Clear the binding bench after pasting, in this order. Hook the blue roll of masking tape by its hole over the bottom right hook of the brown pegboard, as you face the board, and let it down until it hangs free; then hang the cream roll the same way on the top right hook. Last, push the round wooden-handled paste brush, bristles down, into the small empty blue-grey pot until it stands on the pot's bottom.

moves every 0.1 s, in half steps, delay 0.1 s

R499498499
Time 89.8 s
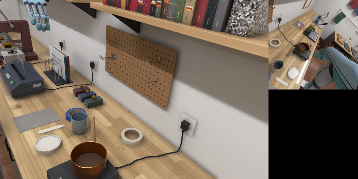C527 R408546464500600500563500423096t515488623i521606624m504606625r487607622l472604602e350480398

hold
R504500496
R514504491500500503500
R528508485500500506500
R543512478502498507500
R557518469502498510500
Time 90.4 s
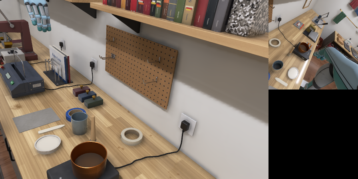C527 R411546463498600500563501423096t515488623i521606624m504606625r487607622l472604602e352481397

R574534463502494516500e548514485
R587564467503486525500e565524487
R596598478508474535500e579536495
R595630491512462542500e585546504
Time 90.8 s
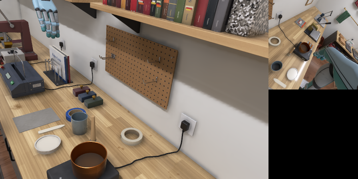C527 R422553458489599501566508425096t515488623i521606624m504606625r487607622l472604602e361484396

R586652505517454543500e588558512
R575670519522446543500e588568523
R562686534525440540500e586578535
R549700547529434536500e580586546
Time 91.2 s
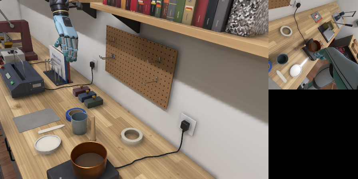C527 R435577459464593503578532445096t515488623i521606624m504606625r487607622l472604602e375494399

R535708559532432530500e573594553
R523710569534430522500e564598561
R512708575538432512500e554600562
R508702576540434502500e543602565
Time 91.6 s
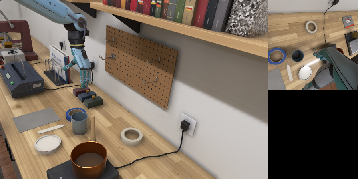C527 R440609468447585501584552483096t515488623i521606624m504606625r487607622l472604602e386509408

R505692576541438492500e533600564
R496670585542444482500e520592563
R485638597542454473500e506576561
R477608602542464468500e493560557
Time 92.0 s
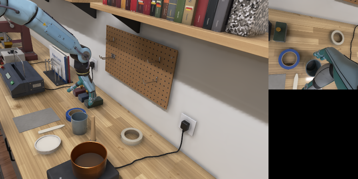C527 R441639481449586502584549523096t515488623i521606624m504606625r487607622l472604602e391525417

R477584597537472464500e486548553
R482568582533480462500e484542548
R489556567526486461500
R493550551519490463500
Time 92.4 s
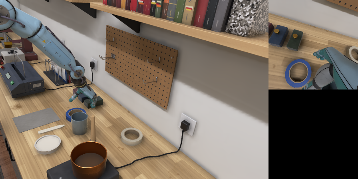C527 R439653496464592513585527544096t515488623i521606624m504606625r487607622l472604602e389532425

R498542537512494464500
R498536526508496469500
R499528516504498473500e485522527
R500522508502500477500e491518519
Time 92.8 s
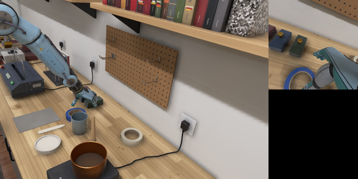C527 R440660502481597518587508549096t515488623i521606624m504606625r487607622l472604602e387536430

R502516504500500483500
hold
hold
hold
